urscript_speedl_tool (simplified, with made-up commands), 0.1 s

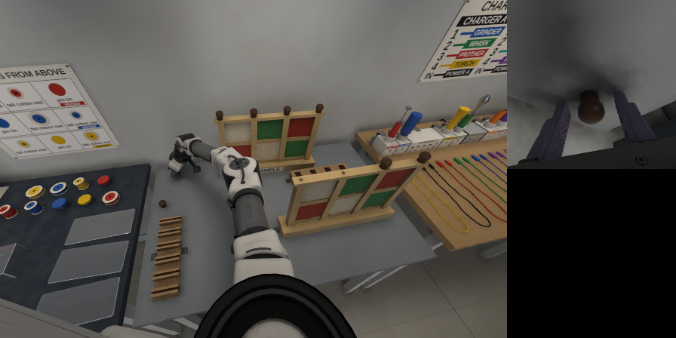R -354 710 628, -45 88 15, -32 -1 -95, 50. Base. Head 14 48. Camera 1450, 0 74 67, 100 0 0

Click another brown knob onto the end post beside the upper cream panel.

speedl(in_tool([0.000, 0.000, 0.000, 0.00, 0.00, 0.00]), a=5)
rq_move(231)
set_base([0.000, 0.000, 0.00])
set_head([0.00, 0.00])
